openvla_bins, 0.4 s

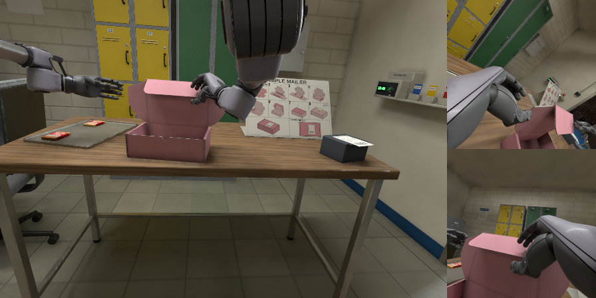R -96 -185 774, -68 19 71, 7 -95 32, 40, tips 15 19 124, 23 75 125, 5 75 125, -14 81 119, -34 77 108. L -392 -228 850, 98 20 3, -4 33 -94, 30, tips 15 -25 124, 22 -69 125, 5 -70 125, -13 -70 122, -33 -71 109. Base. Camera 1097, 6 -94 -33

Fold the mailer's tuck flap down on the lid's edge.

128 130 130 127 129 128 107 128 128 128 128 128 128 128 128 128 129 122 128 128 128 129 128 128 128 128 128 128 78 128 128 128 128 128 128 128 128 128 128 128 128 128 128 128 128 128 128
